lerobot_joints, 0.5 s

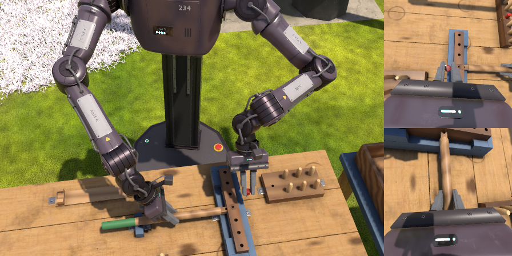R joints 76 12 -97 53 -46 18 -154, 616 56 42, 8 58 -81, 94 24 26, 23. L joints 37 53 -38 112 -76 -54 -49, 549 271 127, 59 13 -80, 22 -98 0, 14. Torso joints 771. Camera 1174 151 1250, -60 -5 -80, -10 99 1
{"right_j1.pos": 76.5, "right_j2.pos": 11.6, "right_j3.pos": -97.1, "right_j4.pos": 53.0, "right_j5.pos": -46.1, "right_j6.pos": 18.4, "right_j7.pos": -153.8, "right_grip.pos": 21, "left_j1.pos": 37.0, "left_j2.pos": 53.3, "left_j3.pos": -37.6, "left_j4.pos": 112.0, "left_j5.pos": -76.4, "left_j6.pos": -53.9, "left_j7.pos": -49.1, "left_grip.pos": 13, "t1.pos": 770.8}

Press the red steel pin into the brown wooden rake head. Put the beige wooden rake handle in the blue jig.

{"right_j1.pos": 76.3, "right_j2.pos": 9.5, "right_j3.pos": -97.0, "right_j4.pos": 52.7, "right_j5.pos": -45.8, "right_j6.pos": 17.1, "right_j7.pos": -152.4, "right_grip.pos": 0, "left_j1.pos": 40.1, "left_j2.pos": 45.3, "left_j3.pos": -42.1, "left_j4.pos": 105.7, "left_j5.pos": -74.6, "left_j6.pos": -59.3, "left_j7.pos": -50.9, "left_grip.pos": 0, "t1.pos": 770.8}
